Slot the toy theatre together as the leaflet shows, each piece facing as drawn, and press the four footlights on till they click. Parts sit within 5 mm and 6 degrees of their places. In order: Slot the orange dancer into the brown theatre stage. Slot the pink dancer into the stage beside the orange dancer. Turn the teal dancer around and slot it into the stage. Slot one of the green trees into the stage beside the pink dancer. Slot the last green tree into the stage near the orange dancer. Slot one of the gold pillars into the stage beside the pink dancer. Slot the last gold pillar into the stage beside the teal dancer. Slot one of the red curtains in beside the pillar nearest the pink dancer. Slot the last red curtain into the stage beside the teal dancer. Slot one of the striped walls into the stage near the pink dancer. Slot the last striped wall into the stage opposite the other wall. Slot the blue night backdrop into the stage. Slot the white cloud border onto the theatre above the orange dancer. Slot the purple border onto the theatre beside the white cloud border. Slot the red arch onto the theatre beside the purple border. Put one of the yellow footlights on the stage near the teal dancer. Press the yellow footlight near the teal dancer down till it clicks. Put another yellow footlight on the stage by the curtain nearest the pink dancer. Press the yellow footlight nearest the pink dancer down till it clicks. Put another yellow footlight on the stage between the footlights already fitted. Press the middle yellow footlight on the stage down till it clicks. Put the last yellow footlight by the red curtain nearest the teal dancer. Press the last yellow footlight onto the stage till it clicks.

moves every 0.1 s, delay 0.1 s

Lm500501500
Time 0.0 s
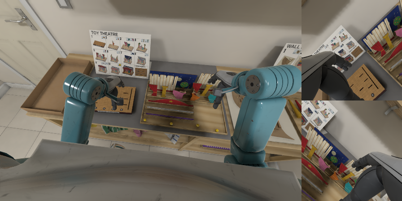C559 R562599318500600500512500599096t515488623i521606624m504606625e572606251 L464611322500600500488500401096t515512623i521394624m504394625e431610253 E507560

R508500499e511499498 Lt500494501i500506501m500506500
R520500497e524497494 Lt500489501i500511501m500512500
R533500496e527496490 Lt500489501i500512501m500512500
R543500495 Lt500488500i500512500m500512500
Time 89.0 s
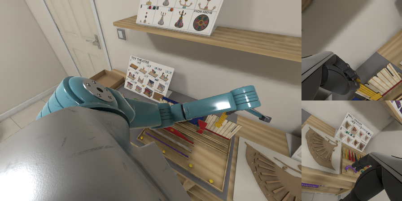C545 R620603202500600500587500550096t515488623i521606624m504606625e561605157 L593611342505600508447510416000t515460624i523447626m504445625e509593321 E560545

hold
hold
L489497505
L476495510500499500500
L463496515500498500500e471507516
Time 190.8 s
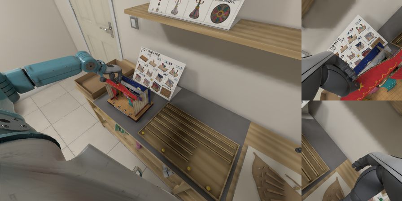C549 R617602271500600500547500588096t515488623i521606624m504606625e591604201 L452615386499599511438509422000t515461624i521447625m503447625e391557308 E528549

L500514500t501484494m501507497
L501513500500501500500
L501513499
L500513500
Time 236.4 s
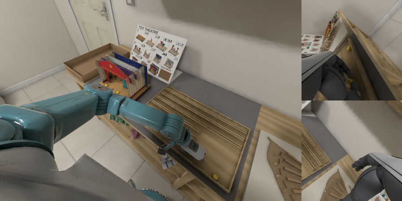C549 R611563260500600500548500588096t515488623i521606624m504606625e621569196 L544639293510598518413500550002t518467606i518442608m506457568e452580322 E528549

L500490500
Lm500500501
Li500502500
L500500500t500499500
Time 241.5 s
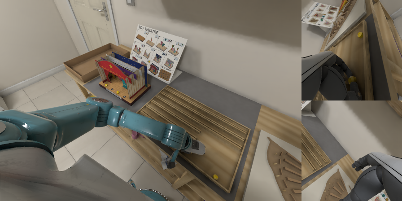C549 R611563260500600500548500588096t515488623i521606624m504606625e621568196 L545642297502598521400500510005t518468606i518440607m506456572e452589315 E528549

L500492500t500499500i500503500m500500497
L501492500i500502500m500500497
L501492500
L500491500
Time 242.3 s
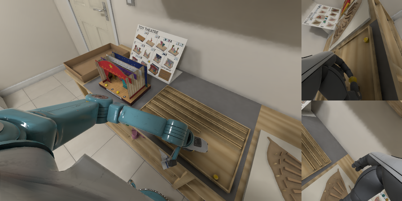C549 R611563260500600500548500588096t515488623i521606624m504606625e621568196 L545635297502598521400500510005t518468606i518440608m506456567e452586317 E528549

hold
hold
Le499504496
Le497515487
Le495523478
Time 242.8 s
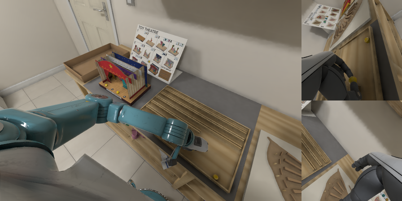C549 R611563260500600500548500588096t515488623i521606624m504606625e621568196 L545634297502598521400500510005t518468606i518440608m506456567e452587316 E528549

L500500500e496525474
Le497524473
Le499524471
Li501504498e501521471
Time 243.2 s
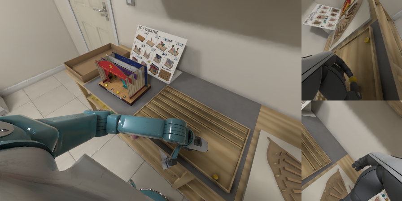C549 R611563260500600500548500588096t515488623i521606624m504606625e621569196 L545634297502598520400500510005t518468606i518440608m506456567e450597306 E528549

Le501513480
Li500503498
hold
hold
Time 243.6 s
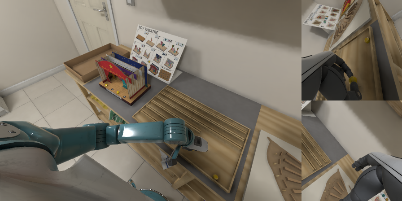C549 R611563260500600500548500588096t515488623i521606624m504606625e621568196 L545634297502598520400500510005t518468607i519440608m506456567e450603298 E528549

L491497506500499500500
L480495514500498500500
L470497522500497500500
L463499527500497500500
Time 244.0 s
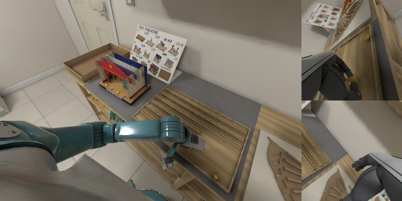C549 R611563260500600500548500588096t515488623i521606624m504606625e621568196 L541633300502598521400500508005t518468607i518440607m506456567e446602299 E528549

L459499529500496500500
L459499529500496500500
L459499530500496500500
L458500530500496500500
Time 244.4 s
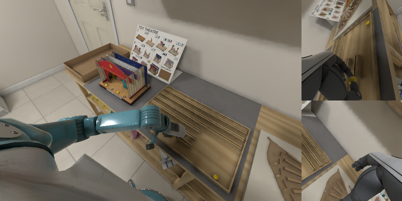C549 R611563260500600500548500588096t515488623i521606624m504606625e621569195 L524633312501598521400500503005t518468607i518440607m506456567e429597303 E528549

L458500531500497501500
L458500530500497501500
L458499530500496500500
L458499530500496500500
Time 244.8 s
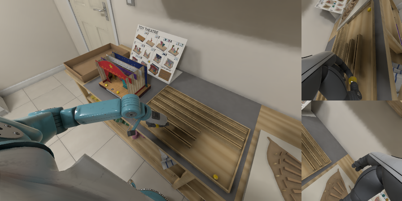C549 R611563260500600500548500588096t515488623i521606624m504606625e621569195 L506632325500598521400500498005t518468607i518440607m506456567e411588304 E528549

L459499531500496500500
L459500530500496500500
L458499530500496501500
L458499530500496501500
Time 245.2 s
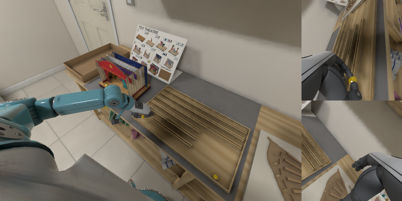C549 R611563260500600500548500588096t515488623i521606624m504606625e621569195 L488632339499598521400501492005t518468607i518440607m506456567e397575304 E528549

L458499530500496500500
L458500530500496500500
L458500530500496500500
L459499530500497500500
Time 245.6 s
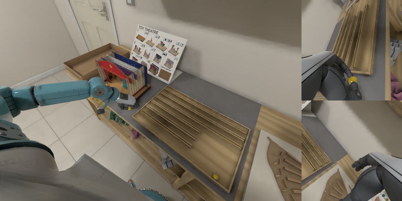C549 R611563260500600500548500588096t515488623i521606624m504606625e621569196 L469632352497598521401500486005t518468607i518440607m506456567e390563303 E528549

L459499530500497500500
L458499530500496500500
L458499531500496501500
L459500530500496501500
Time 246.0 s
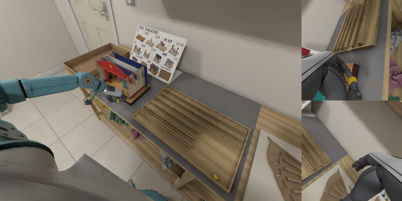C549 R611563260500600500548500588096t515488623i521606624m504606625e621569196 L451631365496598520402500480005t518468607i518440607m506456567e387557302 E528549

L459500530500496500500
L461500529501497500500t499499499
L475501528501498500500i501503499
L492504525500498501500t499498499m500500499
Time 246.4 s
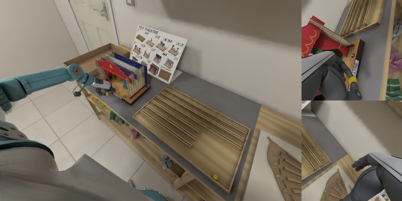C549 R611563260500600500548500588096t515488623i521606624m504606625e621569196 L433631378495598520403501475005t518468606i518440607m506456567e388560303 E528549

L504506522i501504499m500499498
L510506517t500498499i500504498
L508503509
L503501503m500500499
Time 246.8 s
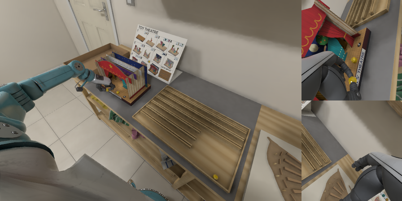C549 R611563260500600500548500588096t515488623i521606624m504606625e621568195 L433633387495598520404500474005t517468607i518440608m506455566e396567308 E528549

Lt500500499i500502499m500501500
Lm500501501
L500500501m500500502
L502500505m500500502
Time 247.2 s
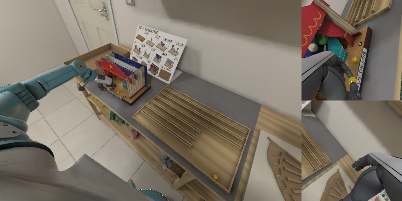C549 R611563260500600500548500588096t515488623i521606624m504606625e621568196 L434633388494598520404500474005t517468606i518440607m506456566e397567309 E528549

L505501509
L507502511
L507502510500499500500
L505502507
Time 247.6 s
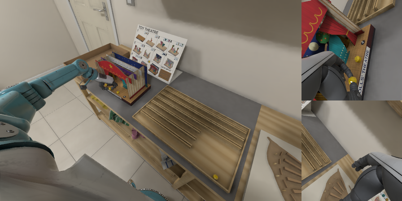C549 R611563260500600500548500588096t515488623i521606624m504606625e621568195 L435634392494598520404500474005t517469606i518440607m506456567e401569311 E528549

L502503504
L501504502
L501504500
L500503500i500501500
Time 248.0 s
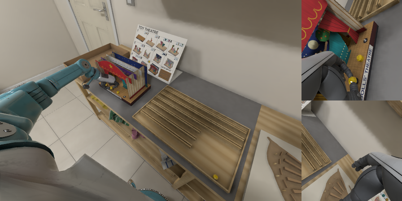C549 R611563260500600500548500588096t515488623i521606624m504606625e621568196 L437635394494598520404500473005t517469606i518440607m506456567e404570313 E528549

Lt500501500i500499500
L499501500t500502500
Lt500503501i500498500
Lt500503500i500498500
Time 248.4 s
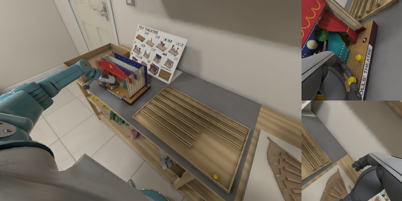C549 R611563260500600500548500588096t515488623i521606624m504606625e621568196 L437636394494598520404500473006t517469606i518439607m506456567e404571313 E528549

Lt500501500i500498500
hold
L500499500i500498500m500500501
L500495500i499498500m500500503
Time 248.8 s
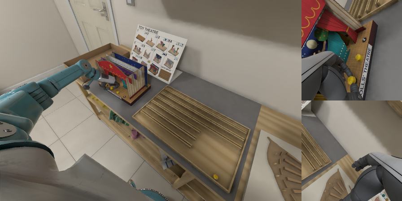C549 R611563260500600500548500588096t515488623i521606624m504606625e621568196 L437636394494598520404500473010t517471606i518437607m506456568e404571313 E528549

L499491501m500500505
L499490501m500500505
L500491500t501500500
L500495500
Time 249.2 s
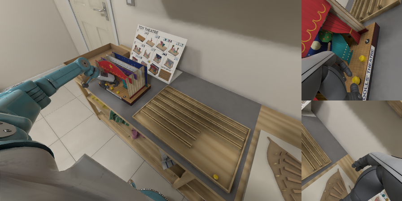C549 R611563260500600500548500588096t515488623i521606624m504606625e621568196 L436632394494598520404500473010t517471606i517435608m507456573e403569313 E528549

Lm500500501
L500500500
hold
Lt500497500i500503500
Lt500495500i501505500
hold
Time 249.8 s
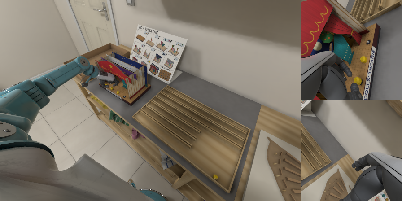C549 R611563260500600500548500588096t515488623i521606624m504606625e621568196 L436631394494598520404500473009t518470606i518436608m507456574e403569313 E528549

Li501505500
Lt500498500i500505500
Li500505500
Lt500498500i500505500
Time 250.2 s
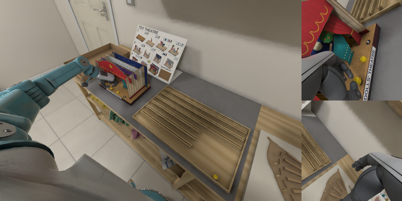C549 R611563260500600500548500588096t515488623i521606624m504606625e621568196 L436632394494598520404500473001t518466606i518442608m507456574e402569313 E528549

Lt500497500i501505500
Lt500497500i501505500
Lt500497500
Lt500497500
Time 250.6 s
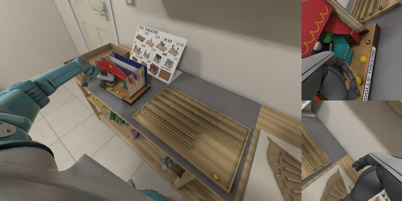C549 R611563260500600500548500588096t515488623i521606624m504606625e621568196 L436632394494598520404500473000t518463606i519448608m507456574e402569313 E528549

L500503500t500496500
L500507500t500496500
L500508500t500495500
L499509500t500499499i500502499m500500499
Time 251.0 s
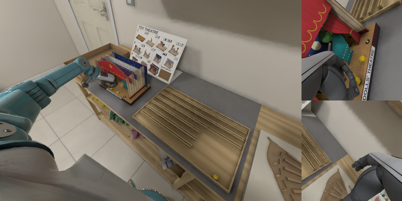C549 R611563260500600500548500588096t515488623i521606624m504606625e621569196 L436633394494598520404500473000t518460607i520449608m507456574e403569313 E528549

L498510501t501494496i501507496m500500497
L498511501t502489493i502512493
L498510500t502487492i503513492m500500497
Lm500500497
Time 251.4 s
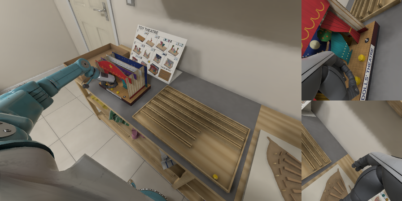C549 R611563260500600500548500588096t515488623i521606624m504606625e621569196 L436634395495598521404501473000t518459605i520449606m507456571e404570314 E528549

Lm500500497
Lm500500497
L498507499
L497499498t501493495i501506496m499500500
L494491494t500503500i499495500m500500502
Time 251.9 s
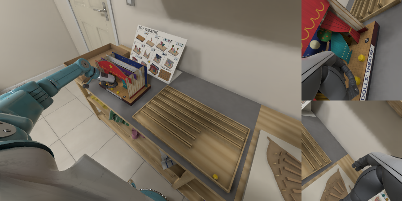C549 R611563260500600500548500588096t515488623i521606624m504606625e621569196 L436634394495598520404501473000t518459606i519449607m507456567e404570313 E528549

L487488484t500510502i498487501m500499504
L483491473t500503501i499495501m500499504e467480480
L491496466500502500500t500506501i499493501m500500502
L505498463499505500500t500508500i499492501m500500502
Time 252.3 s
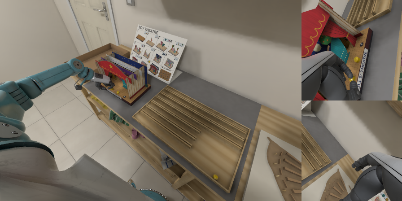C549 R611563260500600500548500588096t515488623i521606624m504606625e621569196 L431630386494598520404500473001t517465607i518441607m506455571e395565308 E528549

L522500464498507500500t500510501i499490500
L535501465497508500500m500500502
L541502466497508500500t500503500m500501502
L542502467497509500500
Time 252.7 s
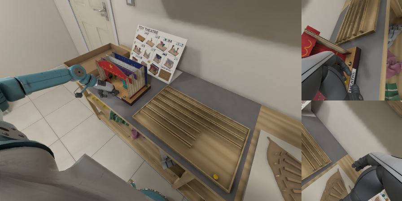C549 R611563260500600500548500588096t515488623i521606624m504606625e621569196 L442631370495598518401498483015t517474607i517432608m507456573e387558302 E528549

L542501468497509500500
L542502467497509500500
L542502467497508500500
L542502467497508500500
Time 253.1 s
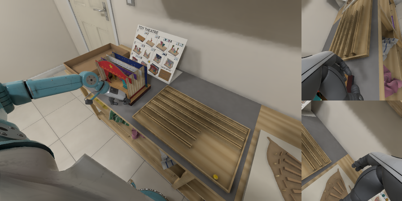C549 R611563260500600500548500588096t515488623i521606624m504606625e621569196 L460631355497599515400497496015t518474607i517431608m507457574e388560303 E528549

L541502467497509500500
L541501467498509500500
L542502467498509500500e518520508
L542502467497508500500
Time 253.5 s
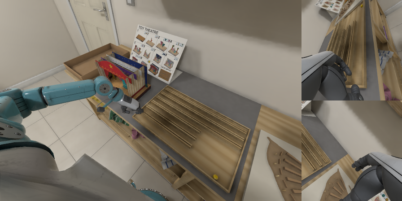C549 R611563260500600500548500588096t515488623i521606624m504606625e621568196 L478632341498599512400497509015t518474607i517431608m507457574e394568305 E528549

L542501467497508500500
L541501467498509501500
L542502467498509501500
L542502467497508500500
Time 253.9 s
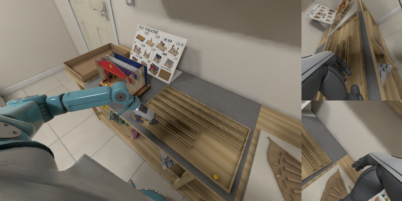C549 R611563260500600500548500588096t515488623i521606624m504606625e621568196 L496633326498600509403496522015t518474607i517431608m507457574e405578308 E528549

L542501467497508500500
L541501467498509500500
L541502467498509500500
L542502467497509500500
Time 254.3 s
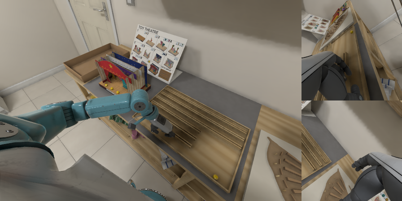C549 R611563260500600500548500588096t515488623i521606624m504606625e621568196 L514633311498600505406497534015t518474607i517431608m507457574e421588310 E528549

L542502467497508500500
L542502467498508500500
L541502466498509501500
L541501467498509500500
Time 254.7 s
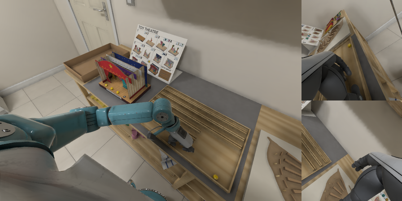C549 R611563260500600500548500588096t515488623i521606624m504606625e621568196 L533634297498600502411498546015t518474607i517431608m507457574e440594310 E528549

L542501467498508500500
L542501467497508500500
L541501467497508500500
L538501469498508500500
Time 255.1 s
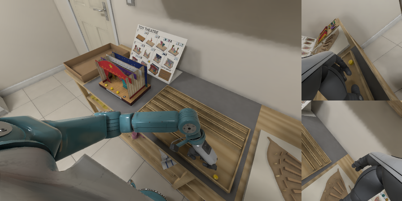C549 R611563260500600500548500588096t515488623i521606624m504606625e621568196 L551635282497600498418499557015t518474607i517431608m507457574e461595306 E528549

L531501475499506500500
L523501482499504499500
L512500491499502499500
hold
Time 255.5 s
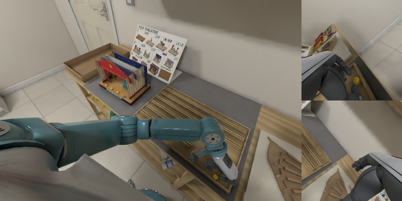C549 R611563260500600500548500588096t515488623i521606624m504606625e621568196 L563635272497600496423500564015t518474607i517431608m507457574e477594300 E528549

L500500500
hold
L500501499
L502505498
L503510496e503497500
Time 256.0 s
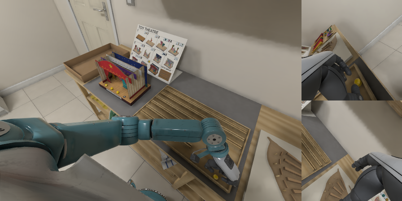C549 R611563260500600500548500588096t515488623i521606624m504606625e621568196 L563635272497600496423500564015t518474607i517431608m507457574e478593299 E528549

L503513497e503496502
L501513499e501498502
L500512500e500499502
L500509501e500498503
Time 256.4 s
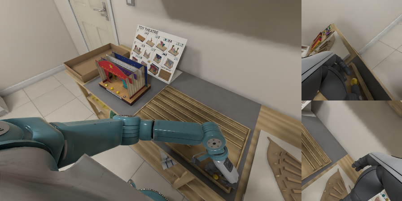C549 R611563260500600500548500588096t515488623i521606624m504606625e621569196 L564641271497600496423500564015t518474607i517431608m507457574e479593300 E528549

hold
L500501500
hold
Lt500495500i500505500
hold
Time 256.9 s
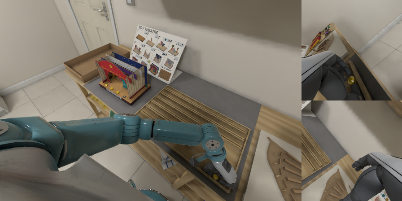C549 R611563260500600500548500588096t515488623i521606624m504606625e621568196 L564643271497600496423500564015t518474606i517431607m507457574e479592300 E528549

hold
Li500505500
hold
Lt500499500i500505500
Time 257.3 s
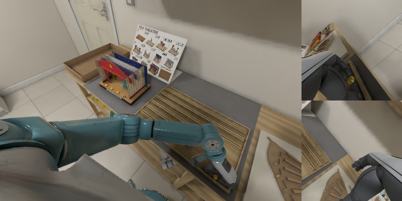C549 R611563260500600500548500588096t515488623i521606624m504606625e621568196 L564643271497600496423500564008t518470606i518437607m507457574e479592300 E528549

Lt500497500i500505500
Lt500499500i500500501
Lt500499499i500501499m500500499
Lt500498498i500502498m500500497
